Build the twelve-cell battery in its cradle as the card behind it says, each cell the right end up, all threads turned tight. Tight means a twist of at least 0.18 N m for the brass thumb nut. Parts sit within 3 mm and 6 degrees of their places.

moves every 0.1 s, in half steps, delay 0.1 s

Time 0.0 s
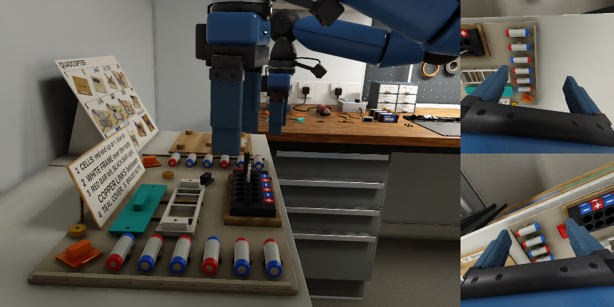C516 R533548462500600500476500403094e610494441 L506526348500600500476500403094e580492334

hold
B501499501
B504497502
L500500500 B508494505
B513492507
B517489509
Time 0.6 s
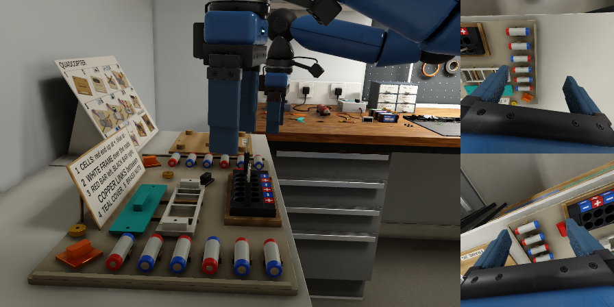C516 R530548462500600500477500403094e607494443 L504526348500600500477500403094e578492335

R496502503 B520487511
B523485513
B526483514
B528481516
B529480517
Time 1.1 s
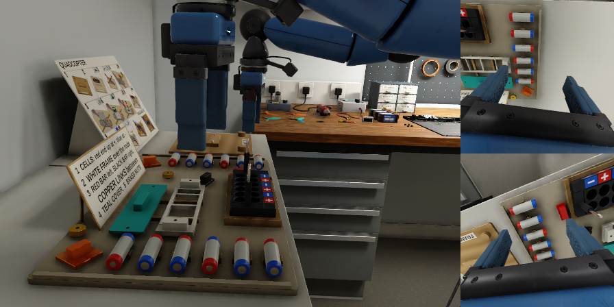C516 R514548467500600500482500402094e592494452 L494526352500600500482500402094e569492343

B531480518
B532479518
B532479518
B531479517
B531480517
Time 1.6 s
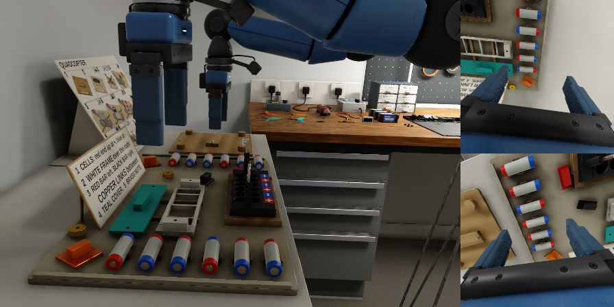C516 R495548472500600500488500401094e576494460 L482526355500600500488500401094e560492350

B529481517
B527482516
B525483514
B522485512
B519488510
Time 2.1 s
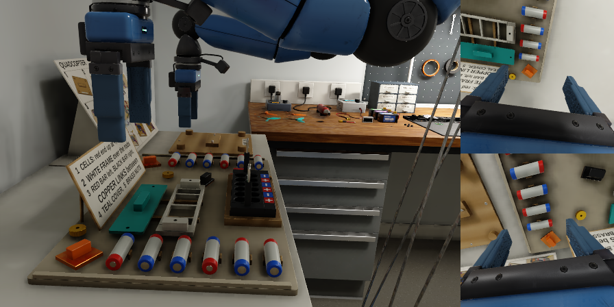C516 R475548475500600500495500400094e555494470 L470526358500600500495500400094e546492358

B515490509
B511492507
B507495504
hold
hold
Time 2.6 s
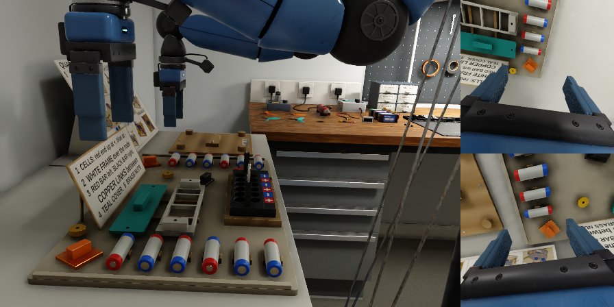C516 R469548476500600500497500400094e549494472 L466526359500600500497500400094e542492361

hold
hold
hold
hold
R504502500500506500500 L501506503498494499500
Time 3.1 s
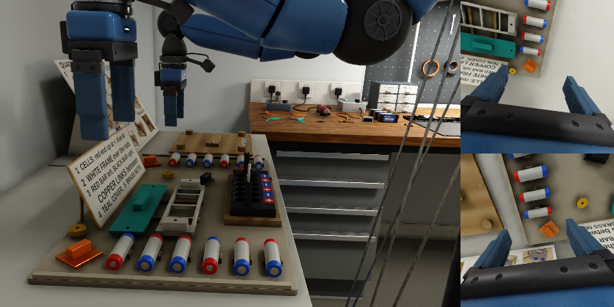C516 R469548476500600500497500400094e549494472 L466526359500600500497500400094e542492361

R515504497503514499500 L507512504498484499500
R531510494507528499500 L514520507497472501500
R546514490510540498500 L518530509495460502500
R561518487512550499500 L525542513493448501500
R571522486513558500460 L530552516490442502460
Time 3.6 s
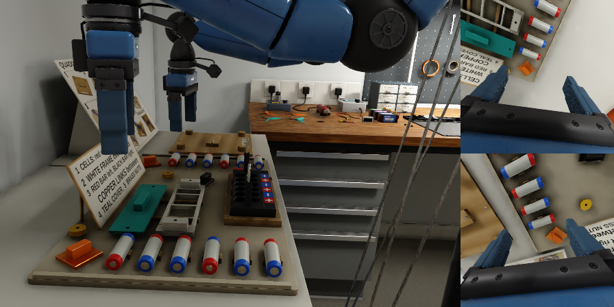C516 R477550474501600505472506404094e554498470 L469532361500600497523497403094e545494362

R576526484514560503460 L530556516489440503460
R576528484515560506460 L531558519491440504460
R576528484514560507460 L531558519490440506460
R576526484514558507463 L531558519489440508460
R578526485515558510500 L531558519490440510472
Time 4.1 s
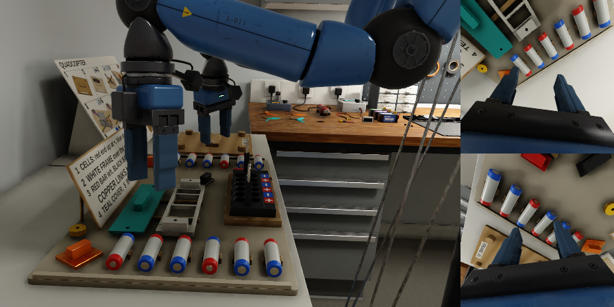C516 R500559469503598519421514441041e577506467 L479550366501599486576490436047e557500366

R578526485516558513500 L529558518490440510500
R574526485516558517500 L529556518492440511500
R568524486515556519500 L527550514491442513500
R558520488512548515500 L522540514491452513500
R544514489509538514500 L517530511494464511500
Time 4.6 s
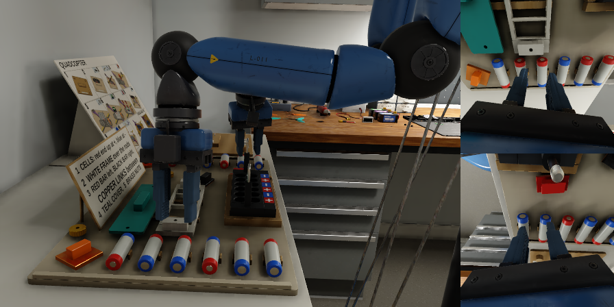C516 R518565466502595531401506486033e593508468 L485563370500598478598495481033e563503367

R528510494506526510500 L509518505496476507500
R515506497503514506500 L504508502498488504500
R505502498501506503500
hold
L500500500500500500500
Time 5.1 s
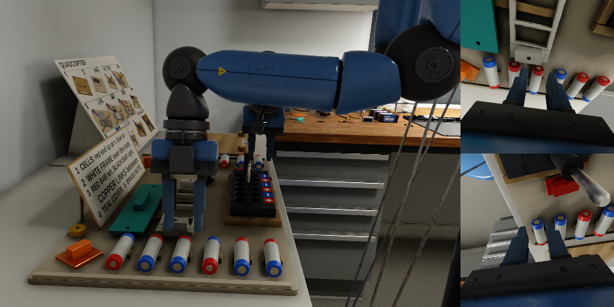C516 R524567464501594534400500503033e599508470 L487567371499597476600500496033e566504368

hold
hold
L503504499
L503512499
L503524499502498501500
L500530500
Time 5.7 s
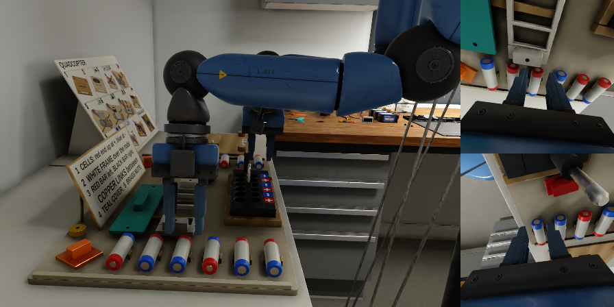C516 R524567464501594534400500503033e599508470 L488570371499597476600500497033e566504368

L500524500
L500514500499500502467
L500508500
hold
hold
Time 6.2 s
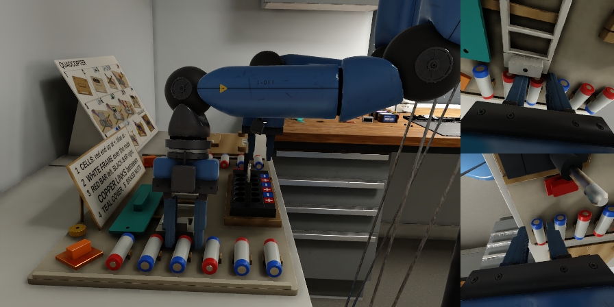C516 R524567464501594534400500503033e599508470 L488574371499597476600501497026e565504368

hold
hold
L500496500
L500486500506502501500
L502468501515504501500
L503442499528504503500
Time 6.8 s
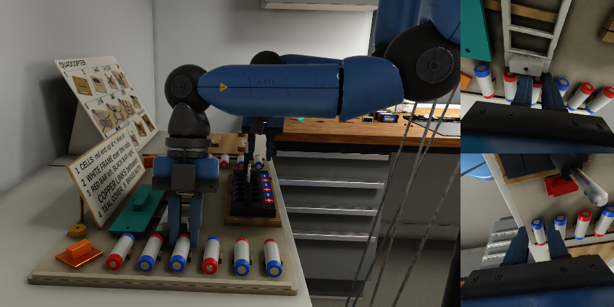C516 R524567464501594534400500503033e599508470 L487573371498597478600501497020e566504368

L501416498540506505500
L502406501550506508500
L503408506558504510500
L509430518560498511500
L514456533560494511500
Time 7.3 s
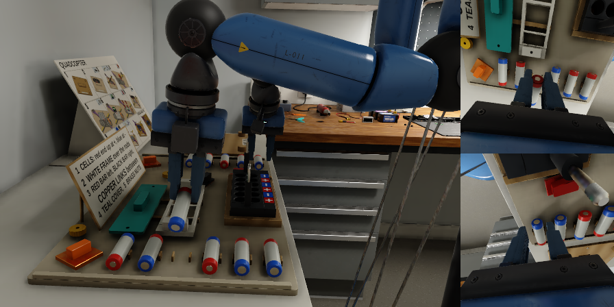C516 R524567464501594534400500503033e599508470 L488549372490597524599512495020e574506361

L525482552559490513500
L532494567559484513500
L537498579557480512500
L541500585557476512500
L542500588555470511500
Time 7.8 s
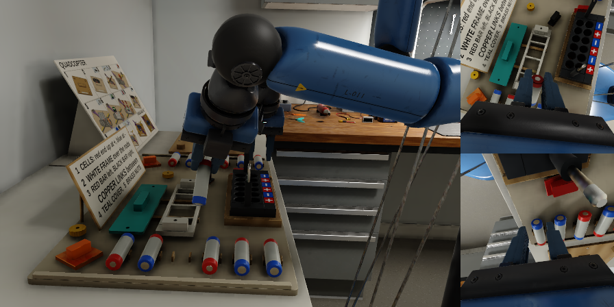C516 R524567464501594534400500503033e599508470 L495546387475572565597520515020e589508361

L542500588553466508500
L540502582550464504500
L536506573546464502500
L528514558537468499500
L523522542527474496500
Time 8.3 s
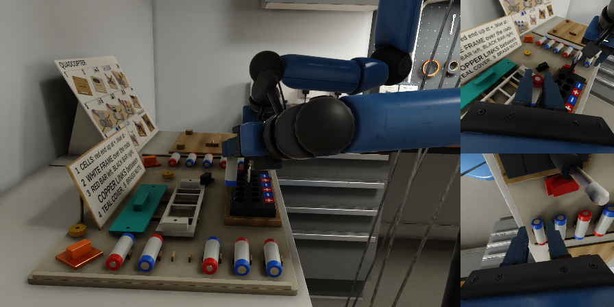C516 R524567464501594534400500503033e599508470 L506546410448534578585510552020e614506361

L515520524515482497500
L508512511507492499500
L503506506503498499500
hold
hold
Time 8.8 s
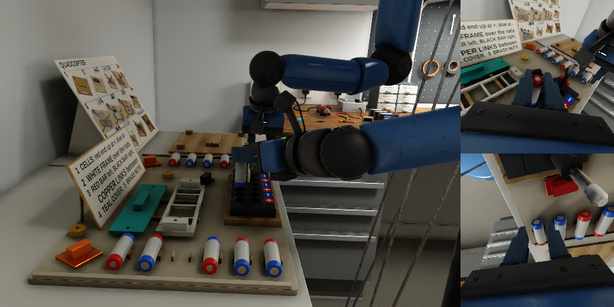C516 R524567464501594534400500503033e599508470 L509550416437524574576500564020e618505357

L500498500
R500500500
R500506500 L500504500
R500512500 L499510502
R500522500 L499516502
R500530500 L500522500
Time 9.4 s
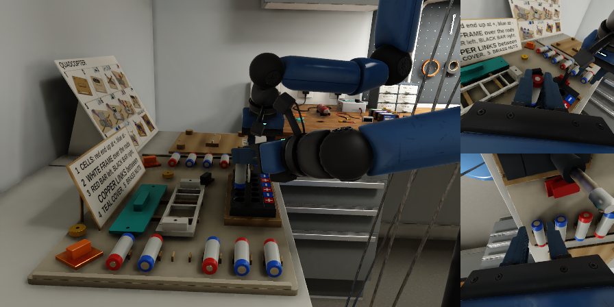C516 R524569464501594534400500503033e598508470 L509551416437524574577500564020e617505357

R500526500 L500526500
R500516500 L500526500
L500520500
R501502498 L500512500
hold
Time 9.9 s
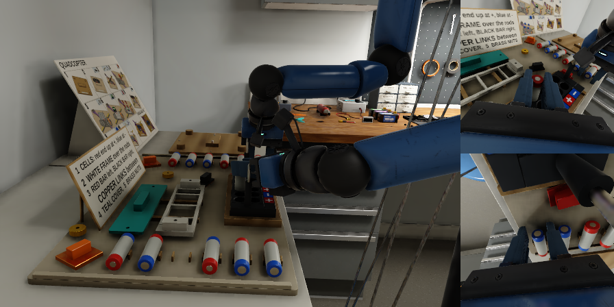C516 R524574464501594534400500503033e598508470 L509557416438524574577500564020e615506357

hold
L500500500
hold
R500498500501500498467 L500500500500500500510
L500500500500500500505
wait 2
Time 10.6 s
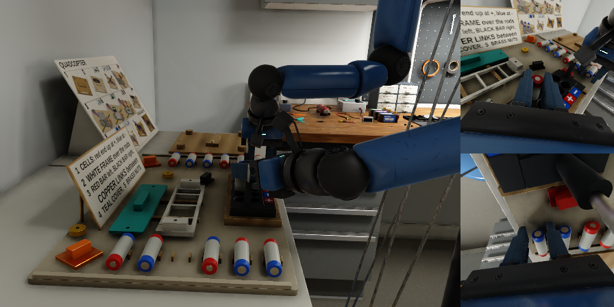C516 R524574464502594534400501503033e598508470 L509558416438524574577500564020e615506357

hold
hold
R500498500497500501500 L500498500
R497486496493498501500 L500486500
R497470489486498501500 L500470500
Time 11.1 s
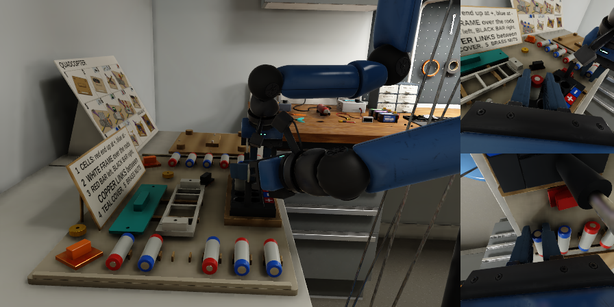C516 R524573464501594534400500503020e598508470 L509558416438524574577500564025e615506357

R493442478473498504500 L501448498
R491416470460496506500 L501430498498502499500
R488392459450498510500 L499434493495512502500
R484380449442502510500 L497450485486522504500
R482378445442506512500 L491472475477532506500
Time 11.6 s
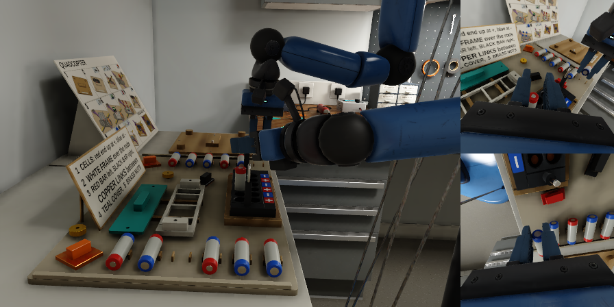C516 R521551456495600498400495502020e601508470 L509543415442526577580503559025e618505359

R480386444441510514500 L488492467470540505508
R478408443442514515500 L488500459465544502500
R479434441442518515500 L489502453459544501500
R482464441444522516500 L489500449454540498500
R483486443444526516500 L490500450449536493500
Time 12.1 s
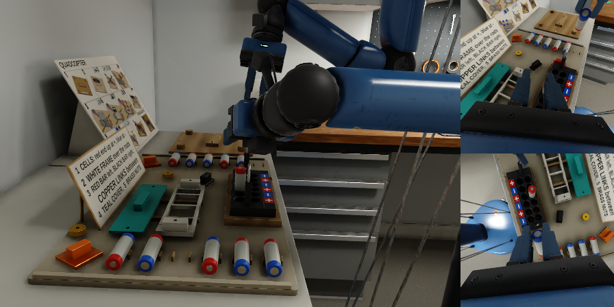C516 R516528442480586452402487517020e602508470 L506541406469548582595518526032e605508363

R484512444447530515500 L490500451446530492500
R484536444450534514500 L489500453443526492500
R485564447451538510500 L489498453441520491500
R488584455455538508500 L487500452441514491500
R490584468466532505500 L487506452440508493500
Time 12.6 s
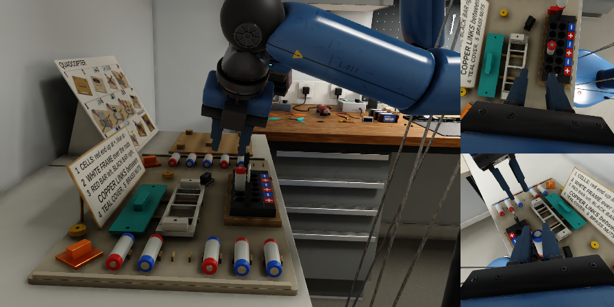C516 R511533426453551428414491550020e619506470 L503541392492585551599514491033e586508362

R495572479477524501500 L489516453438502494500
R499546488488514501500 L489542453438496494500
R502522496496506500500 L489566453440492498500
R501508498 L491586457444488500500
R501504498500502500500 L492592464449486502500
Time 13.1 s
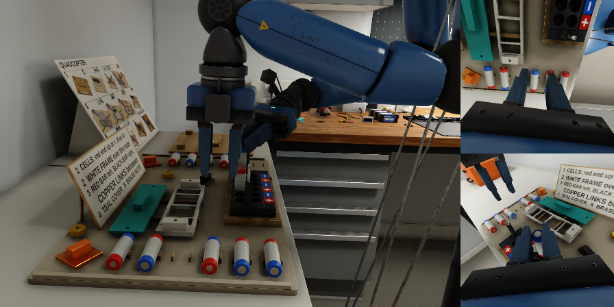C516 R510548421438535430425501566020e622505473 L500549379498600497599501487033e578507365

L493576474462488503500
L498552483476492503500
L499526493
L499508497497498501500
hold
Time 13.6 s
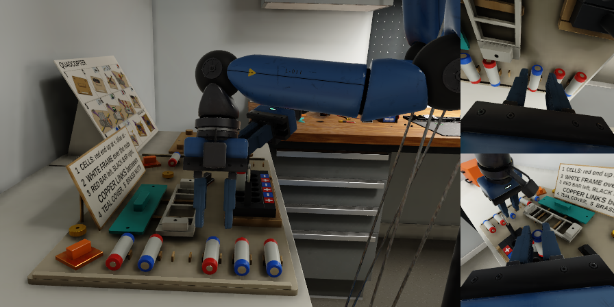C516 R510548421437535430426501567020e622505474 L499567372499594466600500496033e575506368

hold
L502502501
hold
hold
hold
R500502500 L500504500
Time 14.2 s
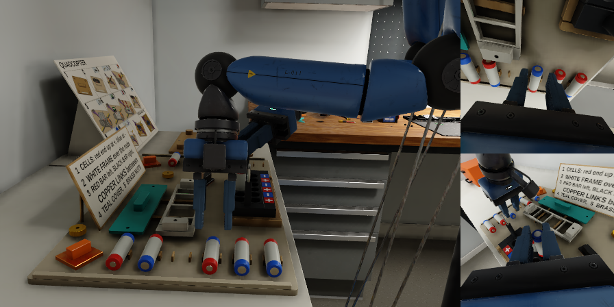C516 R510548421437535430426501567020e622505474 L499567372499594466600500497033e575506368

R499508502499498502500 L500512500499500502500
R501516503 L500522500
R502522501 L502528501
R500526500 L502524501
R500526500 L499516502
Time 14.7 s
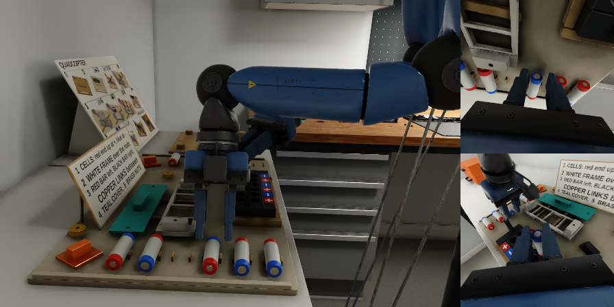C516 R510552421438534430425500566020e621505473 L499572372499594465600500497033e575506368

R500520500
R500512500 L500502500
hold
hold
hold
hold
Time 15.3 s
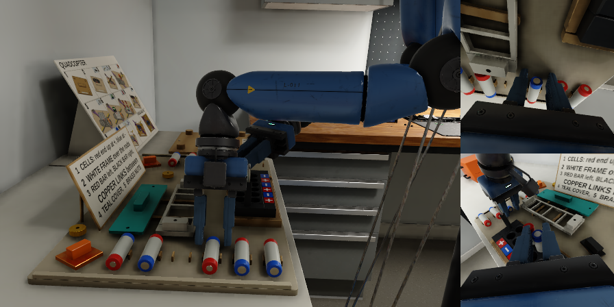C516 R510556421438534430425500566020e619506473 L499574372499594466600500497033e575506368

hold
hold
hold
R500498500500500500510 L500498500500500500467
R500498500500500500505
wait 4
R502494501 L503490504504500500500
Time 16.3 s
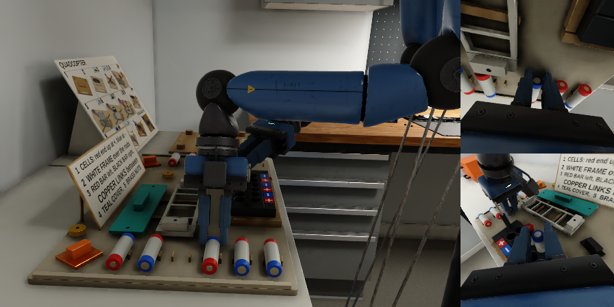C516 R510556421438534430425500566025e619506473 L499574372499594466600500497020e575506368

R502482501 L503472511510500498500
R501460503504496500500 L506442523520500497500
R498436508509490500500 L511404540536498496500
R495430518518480500500 L517384554548498498500
R495440527528470499500 L522382570556498500500
